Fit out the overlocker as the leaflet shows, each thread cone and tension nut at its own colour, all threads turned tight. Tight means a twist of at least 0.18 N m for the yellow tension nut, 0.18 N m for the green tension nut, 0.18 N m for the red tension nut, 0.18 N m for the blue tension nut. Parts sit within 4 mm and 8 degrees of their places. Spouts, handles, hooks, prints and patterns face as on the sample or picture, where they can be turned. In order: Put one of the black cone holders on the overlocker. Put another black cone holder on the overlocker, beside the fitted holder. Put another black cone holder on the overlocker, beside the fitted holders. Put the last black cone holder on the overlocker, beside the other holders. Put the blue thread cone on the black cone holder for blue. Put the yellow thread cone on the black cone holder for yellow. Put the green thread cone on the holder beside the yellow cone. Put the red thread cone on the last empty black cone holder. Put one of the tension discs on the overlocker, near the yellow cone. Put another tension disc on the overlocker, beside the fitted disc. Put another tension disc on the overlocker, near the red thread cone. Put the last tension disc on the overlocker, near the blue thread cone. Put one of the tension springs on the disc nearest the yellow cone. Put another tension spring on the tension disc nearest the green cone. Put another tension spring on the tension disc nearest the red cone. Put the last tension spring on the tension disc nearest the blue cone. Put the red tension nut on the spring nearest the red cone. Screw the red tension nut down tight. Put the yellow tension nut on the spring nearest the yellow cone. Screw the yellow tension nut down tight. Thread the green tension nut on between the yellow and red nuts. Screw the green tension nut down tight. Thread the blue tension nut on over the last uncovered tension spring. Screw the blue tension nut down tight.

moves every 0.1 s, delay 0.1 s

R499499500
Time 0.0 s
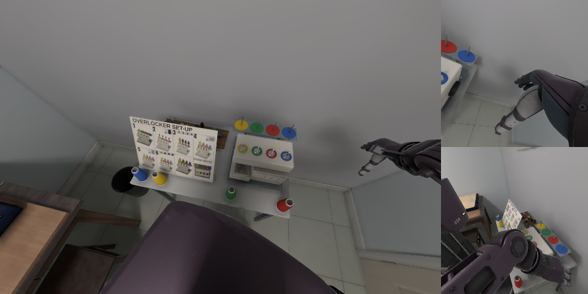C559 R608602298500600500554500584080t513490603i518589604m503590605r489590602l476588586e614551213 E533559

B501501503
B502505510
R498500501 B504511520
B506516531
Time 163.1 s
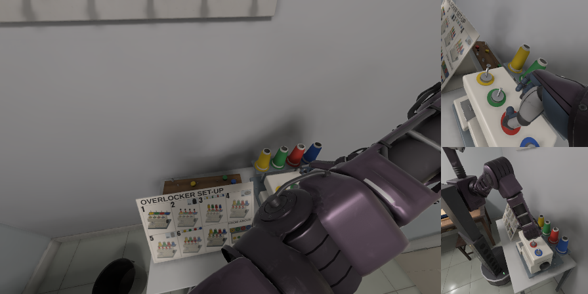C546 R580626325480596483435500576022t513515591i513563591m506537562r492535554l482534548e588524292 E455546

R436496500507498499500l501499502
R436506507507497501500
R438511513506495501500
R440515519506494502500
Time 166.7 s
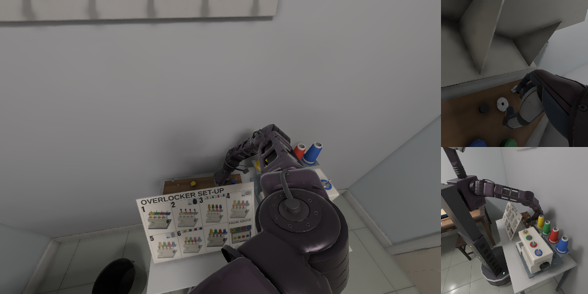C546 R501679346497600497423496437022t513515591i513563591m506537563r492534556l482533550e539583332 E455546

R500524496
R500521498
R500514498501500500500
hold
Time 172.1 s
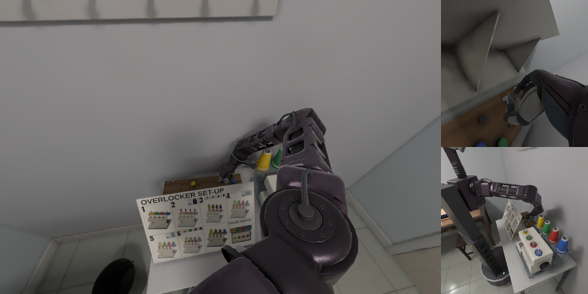C546 R508654342493600496414492450013t514520591i514556592m506537556r491535550l482534545e563564327 E455546

R516463484496518507500t500503499
R516476484496519508500m500500499r500501499l500501499
R517484485496520508500t500502498
R521490486497521507500i500496498l501500500
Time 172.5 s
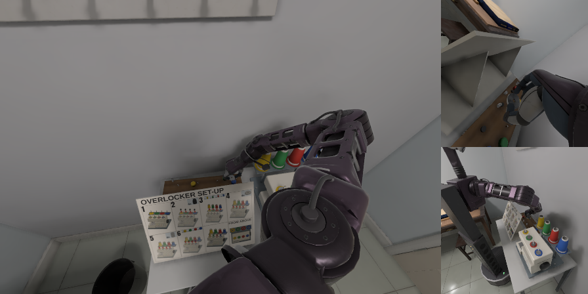C546 R514642335481598494405480477013t515520591i514556592m506537555r491535549l482534545e579559316 E455546

R524494487498520506500m500500501r500500501
R528494489499521504500t499501499
R531494491499521503500l500500501
R536492494499521502500
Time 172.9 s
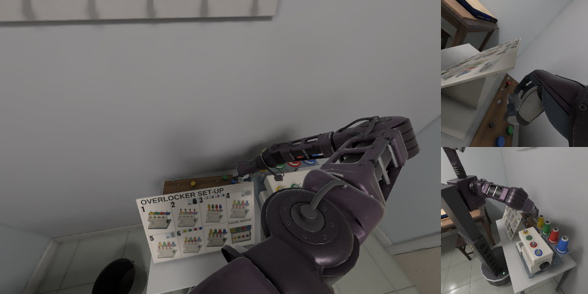C546 R524640332476597498403476501013t514520591i514556592m506537556r492535550l482534545e589556303 E455546

R541491496499521501500
R546488499499521499500e521492455
R549487501499521498500e518488455
R552485503499521497500
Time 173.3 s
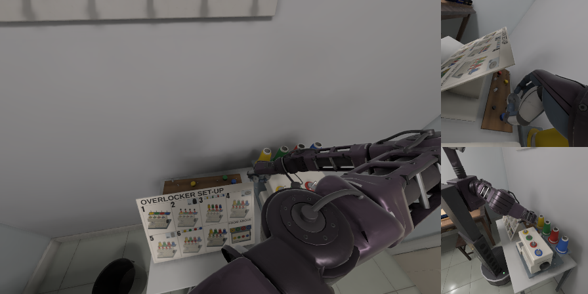C546 R541636332476597504407476527014t514520591i514556592m506537557r492535550l482534546e597552287 E455546

R554484505498521496500
R556483507497521495500
R557482508496520494500
R556482509496519494500
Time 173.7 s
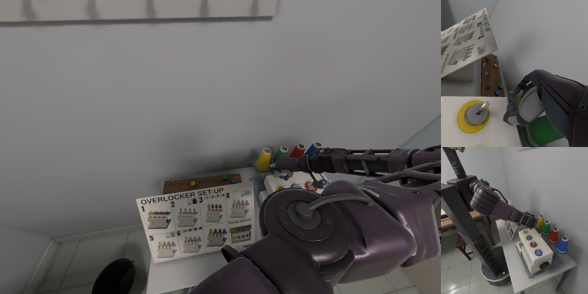C546 R562630334483598506417482552014t514520591i514556592m506537557r492535550l482534546e599544276 E455546

R556483511495518494500
R556486508494519494500
R555489504494519495500
R550494495495520496500
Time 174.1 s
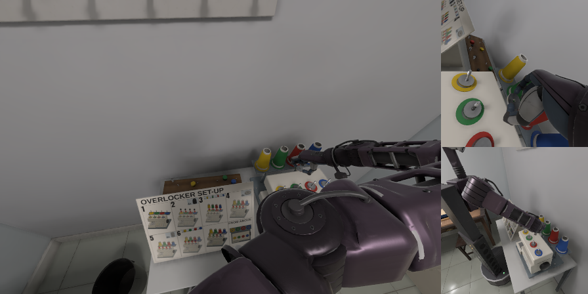C546 R584625337491600502431492572014t514520591i514556592m506537557r492535550l482534546e598537274 E455546

R546499487496520497500e502499484
R541503481498521499500e503502479
R538505479499521500500e504506478
R531507482499518500500
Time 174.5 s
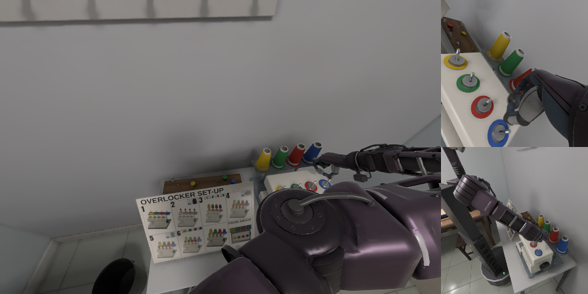C546 R601625331492600501453496588014t514520591i514556592m506537557r492535550l482534546e599537267 E455546

R523509486499514499500
R513507492500509499500
R504503496
hold
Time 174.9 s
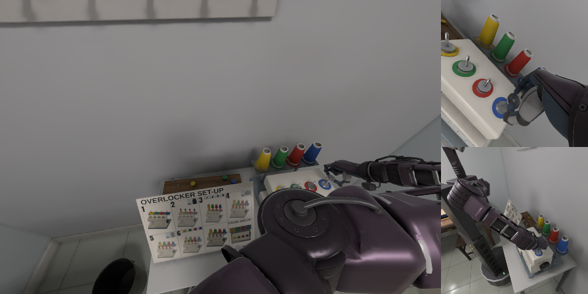C546 R608628327493600501466496594014t514520591i514556592m506537557r492535550l482534546e600539263 E455546

hold
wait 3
R498499501
hold
hold
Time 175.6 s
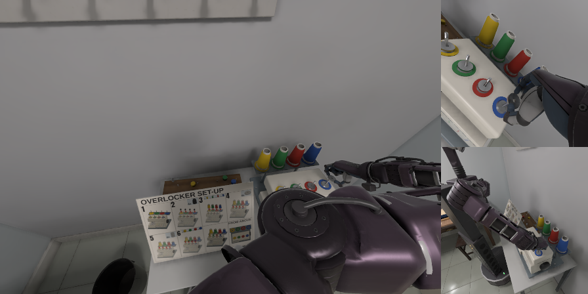C546 R608628327493600501466496594014t514520591i514556592m506537557r492535550l482534546e600539263 E455546

R498500500
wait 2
R497500501500500496500
R496502501500500492500
R497502501
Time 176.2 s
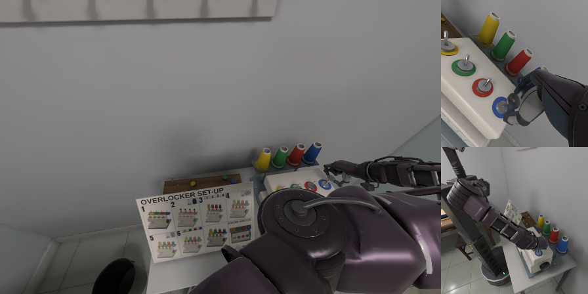C546 R608629328497600501466498594014t514520591i514556592m506537557r492535550l482534546e599538264 E455546

R498503500500500496500
R499503500
R498503500
R498503500
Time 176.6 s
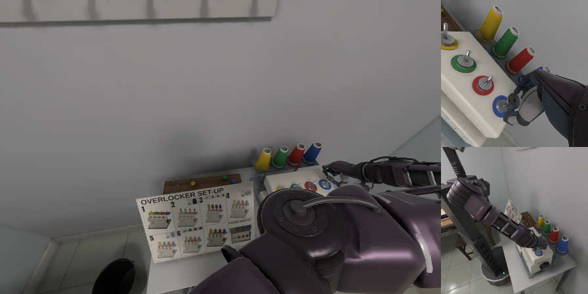C546 R608630328501600501466499594014t514520591i514556592m506537557r492535550l482534546e600538264 E455546

R498502500
hold
hold
hold
R499503500498500505500
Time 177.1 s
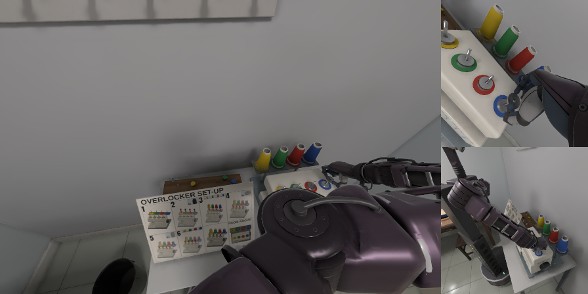C546 R608631328501600501466499594014t514520591i514556592m506537557r492535550l482534546e600539264 E455546

R499506501496500510500
R500508501495500513500
R500508501495500513500
R500508500496500511500
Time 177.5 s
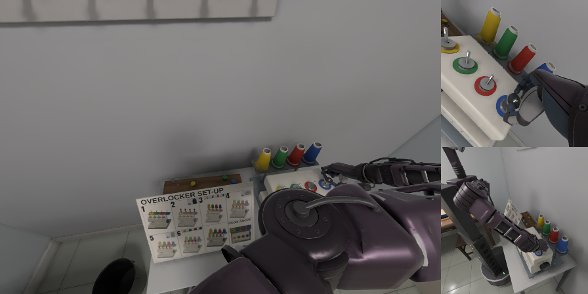C546 R608634328484599495466499594014t514520591i514556592m506537557r492535550l482534546e600543268 E455546

R499508500496500509500
R499508500498500505500
R498508500
R498508500
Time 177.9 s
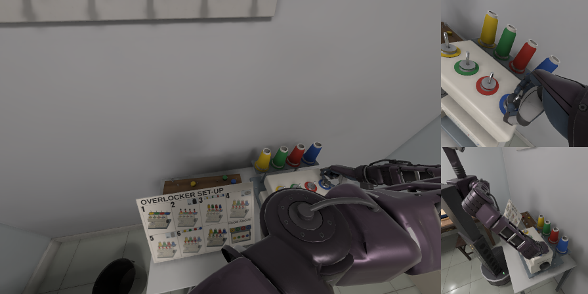C546 R607637328478597493466499594014t514520591i514556592m506537557r492535550l482534546e600548271 E455546

R498507499
R499505500
hold
hold
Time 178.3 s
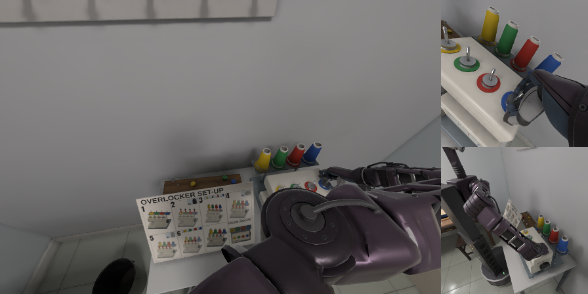C546 R608639328478597493466499594014t514520591i514556592m506537557r492535550l482534546e601550271 E455546

hold
hold
hold
R498500499
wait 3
R499500500500499500500i500498499
Rt500501500i500499500
R499500500500498500500t500499500i500501500
R498500500500498500500t500496500i500503500
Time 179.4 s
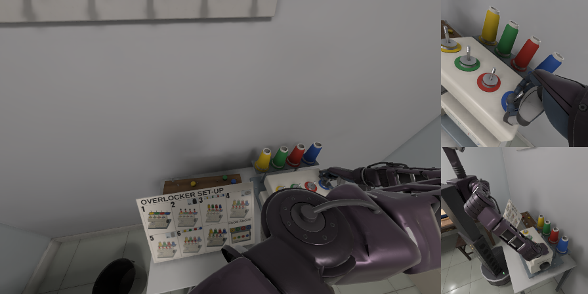C546 R608639328478597493464499593014t514520591i514556592m506537557r492535550l482534546e601550272 E455546

R498500500500498500500t499493501i499505500
R498498500t499496500i499507500m500500503r500500502l500500501
R498490500500501500500m500500504
R495481502500503500500t500500499m500500504l500500502
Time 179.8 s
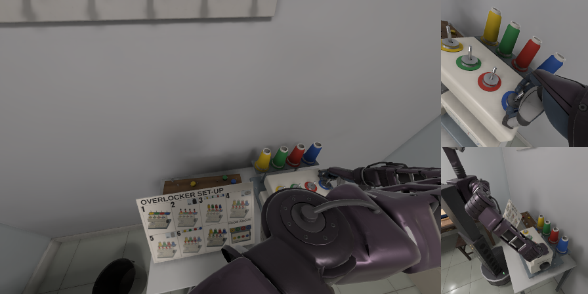C546 R607638328478597492463499593022t513515591i513563592m506537559r492535552l482534547e600550272 E455546

R489475505500503498500m500500503r500500502
R480474511500503497500
R469477519500504495500l500500501
R459482526500506493500r500500501l500500501
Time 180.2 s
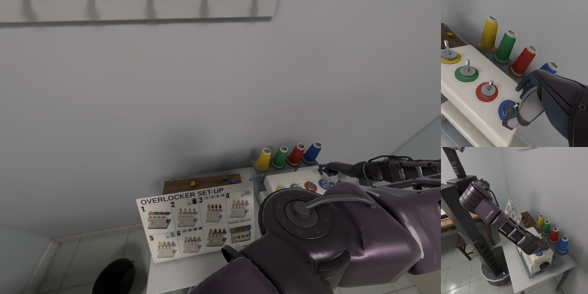C546 R603630330480598493466500594023t513515590i513564592m506536562r492535553l482534548e599539272 E455546

R452485529500509492500
R451484527502513492500m500500501r500499501
R454479523503516492500l501500501
R458474519504517492500
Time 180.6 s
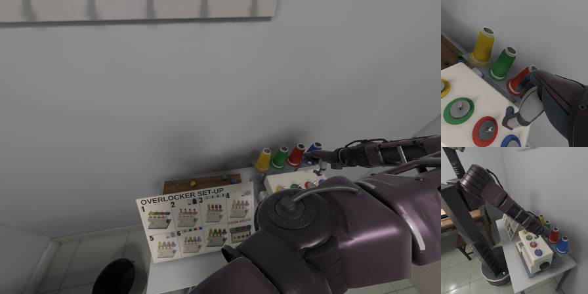C546 R587624341490599496479502598023t513515590i513564592m506536562r492535554l481534549e594528278 E455546

R460469516503516493500r500499501
R461467513502514495500l500499501e473464520
R466470510500511496500e472466519
R473477507500507497500e477474515
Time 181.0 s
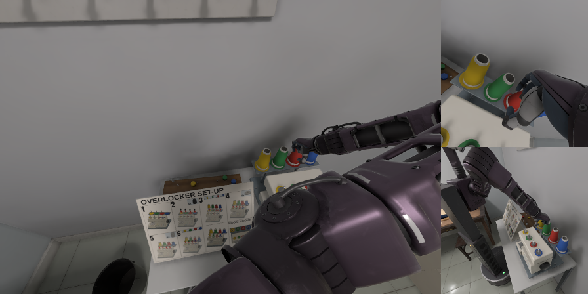C546 R572612347498600500500500600023t513515590i513564592m506536563r492534556l482533550e585514285 E455546

R485486504
R494494501
hold
hold
